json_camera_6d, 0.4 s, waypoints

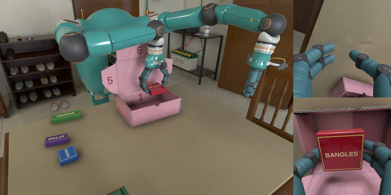R 34 -44 833, 0 89 45, -88 21 -42, 69, tips 0 -44 145, 12 42 146, -12 42 147. L 374 -20 718, -16 92 36, -53 23 -82, 25, tips 0 21 145, 12 -21 147, -12 -21 147. Base. Camera 475, 0 -89 -46
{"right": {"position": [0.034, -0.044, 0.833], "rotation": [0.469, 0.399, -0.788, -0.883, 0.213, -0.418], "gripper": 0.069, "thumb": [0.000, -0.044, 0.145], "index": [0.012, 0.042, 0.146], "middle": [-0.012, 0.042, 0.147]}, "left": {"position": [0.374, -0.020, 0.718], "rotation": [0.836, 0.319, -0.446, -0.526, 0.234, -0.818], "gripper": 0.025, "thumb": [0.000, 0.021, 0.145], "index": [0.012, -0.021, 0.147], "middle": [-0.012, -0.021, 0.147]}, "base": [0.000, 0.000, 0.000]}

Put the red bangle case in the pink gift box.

{"right": {"position": [0.033, 0.009, 0.862], "rotation": [0.471, 0.401, -0.786, -0.882, 0.214, -0.419], "gripper": 0.055, "thumb": [0.000, -0.030, 0.144], "index": [0.012, 0.030, 0.145], "middle": [-0.012, 0.030, 0.145]}, "left": {"position": [0.374, -0.020, 0.718], "rotation": [0.838, 0.315, -0.445, -0.524, 0.236, -0.819], "gripper": 0.025, "thumb": [0.000, 0.021, 0.145], "index": [0.012, -0.021, 0.147], "middle": [-0.012, -0.021, 0.147]}, "base": [-0.001, 0.000, 0.000]}
